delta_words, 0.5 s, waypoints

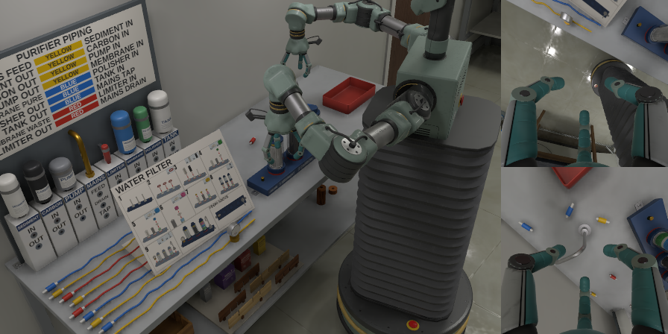R 131 1003 1950, 0 100 0, -31 0 -95, 66, tips 0 -41 146, 36 20 147, -35 21 146. L 35 896 1238, 0 100 1, -23 -1 97, 69, tips 0 43 147, 37 -21 147, -37 -21 147. Base. Camera 2017, -4 60 80, 100 6 0

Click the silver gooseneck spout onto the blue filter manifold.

R left 1 down 83 cw 1 close 31t500516499i484491499m514491499 L right 0 open 1t500500500i500500500m500500500 B500500500
